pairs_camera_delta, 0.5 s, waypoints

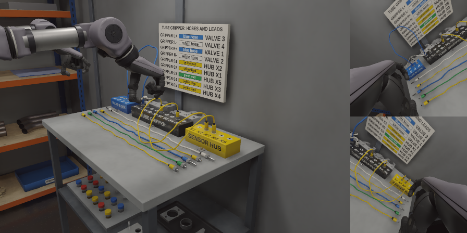R -75 -44 816, 7 95 30, 80 -23 55, 31, tips 15 14 110, 24 78 111, 5 43 74, -11 40 66, -27 38 59. L -427 -179 1215, -1 92 39, -73 26 -63, 32, tips 16 -14 110, 24 -78 110, 5 -44 75, -11 -40 66, -27 -38 60. Base. Camera 1309, 1 -95 -32

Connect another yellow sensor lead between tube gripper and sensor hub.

R: position x=+0 y=-1 z=+2 rotation rx=+0.0 ry=+0.0 rz=-0.3 grip=-1 thumb thumb_x=+0 thumb_y=+0 thumb_z=+0 index index_x=+0 index_y=+1 index_z=+0 middle middle_x=+0 middle_y=+0 middle_z=+0 ring ring_x=+0 ring_y=+0 ring_z=+0 little little_x=+0 little_y=+0 little_z=+0 | L: position x=+0 y=-2 z=+2 rotation rx=+0.1 ry=+0.0 rz=+0.0 grip=-1 thumb thumb_x=+0 thumb_y=+0 thumb_z=+0 index index_x=+0 index_y=+0 index_z=+0 middle middle_x=+0 middle_y=+0 middle_z=-1 ring ring_x=+0 ring_y=+0 ring_z=+0 little little_x=+0 little_y=+0 little_z=+0 | base forward=-9 left=-18 turn_left=+0.0
